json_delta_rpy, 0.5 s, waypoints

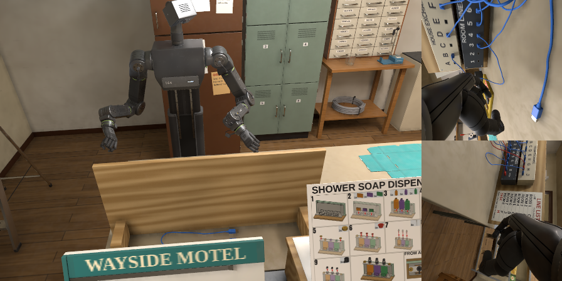R 416 -379 152, 55 -48 -68, 65 76 0, 16, tips 14 19 91, 14 60 91, 5 37 62, -8 34 55, -18 33 50. L 415 373 103, -3 72 -69, -100 -5 -1, 16, tips 14 -20 90, 14 -59 91, 5 -37 62, -8 -34 55, -18 -33 50. Base. Camera 1722 93 1019, -84 3 -54, 6 100 -4

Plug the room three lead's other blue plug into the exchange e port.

{"right": {"position": {"x": 0.3, "y": -0.4, "z": -0.4}, "thumb": {"thumb_x": 0.0, "thumb_y": 0.1, "thumb_z": 0.0}, "index": {"index_x": -0.5, "index_y": 0.8, "index_z": -0.4}, "middle": {"middle_x": 0.0, "middle_y": 0.0, "middle_z": -0.8}, "ring": {"ring_x": 0.0, "ring_y": 0.0, "ring_z": 0.1}, "little": {"little_x": 0.2, "little_y": 0.0, "little_z": 0.1}}, "left": {"position": {"x": -19.1, "y": 23.2, "z": -72.5}, "rotation": {"roll": 0.8, "pitch": 0.7, "yaw": 12.1}, "grip": 0.20, "thumb": {"thumb_x": 0.3, "thumb_y": 0.5, "thumb_z": -0.1}, "middle": {"middle_x": 0.0, "middle_y": 0.0, "middle_z": 0.1}, "ring": {"ring_x": 0.0, "ring_y": 0.0, "ring_z": 0.1}, "little": {"little_x": 0.1, "little_y": 0.0, "little_z": 0.1}}, "base": {"forward": -0.1, "left": -0.1, "turn_left": 0.0}}
